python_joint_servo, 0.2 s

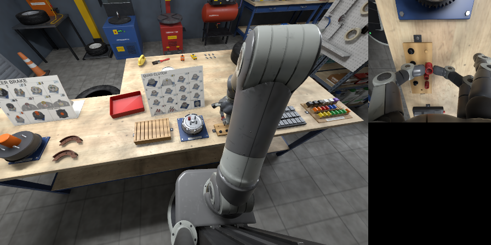R joints -1 19 -19 119 -4 50 -40, 500 -121 87, 0 0 -100, 100 7 0, 14, tips 0 -21 157, 30 106 171, 0 16 160, -30 106 170. Torso joints 747. Camera 12 153 746, 58 -2 -82, -4 -100 0
arm.servo_j([-0.021, 0.339, -0.327, 2.077, -0.071, 0.867, -0.701])
arm.gripper.move(0.014)
arm.move_thumb(0.000, -0.021, 0.157)
arm.move_index(0.030, 0.106, 0.171)
arm.move_middle(0.000, 0.016, 0.160)
arm.move_ring(-0.030, 0.106, 0.170)
torso.move(0.747)

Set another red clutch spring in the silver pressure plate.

arm.servo_j([-0.127, 0.280, -0.353, 2.108, -0.101, 0.898, -0.468])
arm.gripper.move(0.000)
arm.move_thumb(0.000, -0.019, 0.157)
arm.move_middle(0.000, 0.012, 0.158)
arm.move_ring(-0.030, 0.105, 0.171)
